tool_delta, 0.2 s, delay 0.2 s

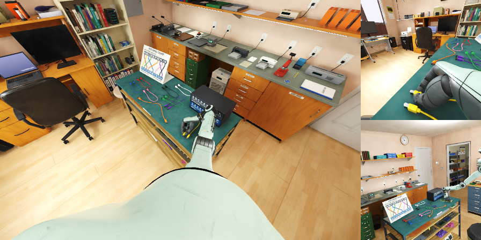R 33 799 501, -31 81 -50, -85 0 52, 0, tips 22 42 149, 22 68 150, 8 52 81, -13 49 72. Base. Head 15 52. Camera 1677, 0 79 62, 100 0 0

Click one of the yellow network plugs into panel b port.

R523503461496500502500t499513497i502487496m500501495r500502495 E500500
